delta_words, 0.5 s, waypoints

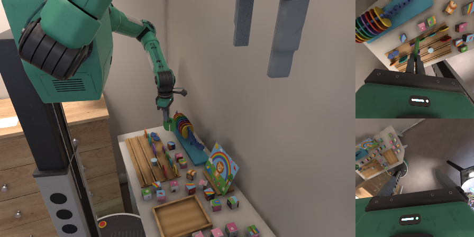R 95 89 308, 0 100 0, 11 0 -99, 110. L -69 652 1085, 0 100 0, -28 -1 -96, 5. Base. Camera 889, -1 52 86, 100 2 0

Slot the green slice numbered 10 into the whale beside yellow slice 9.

R right 0 L right 94 down 13 away 82 ccw 33 close 5 B500500500
